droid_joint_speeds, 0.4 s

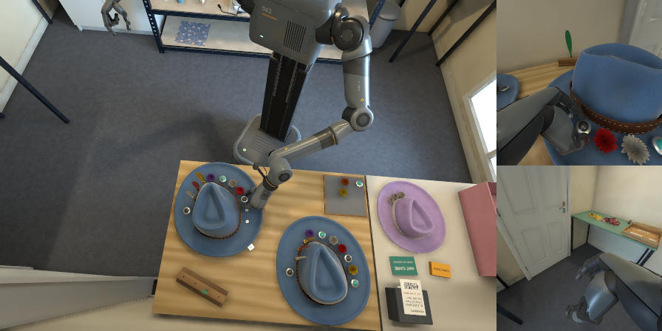R joints -49 55 58 102 93 -65 19, 295 -670 1130, 24 44 -86, 77 -63 -10, 31, tips 17 14 123, 26 79 125, 6 44 75, -13 40 67. L joints 26 40 -51 86 23 -38 84, 633 140 889, 7 -50 -87, -95 -29 9, 14, tips 16 -25 124, 25 -67 126, 6 -44 68, -13 -41 61. Torso joints 799. Base. Camera 912 257 1963, -36 -16 -92, -48 88 4

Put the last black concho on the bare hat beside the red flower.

[0.01, 0.01, -0.01, -0.01, 0.00, 0.00, 0.00, 0.67, 0.000, 0.000, 0.000, 0.000, 0.000, 0.000, 0.000, 0.000, 0.000, 0.000, 0.000, 0.000, 0.02, -0.04, -0.01, -0.08, 0.00, 0.04, -0.02, 1.00, -0.001, 0.004, 0.000, 0.002, -0.006, 0.001, 0.000, 0.000, 0.000, 0.000, 0.000, 0.000, 0.000, 0.000, 0.000, 0.000]
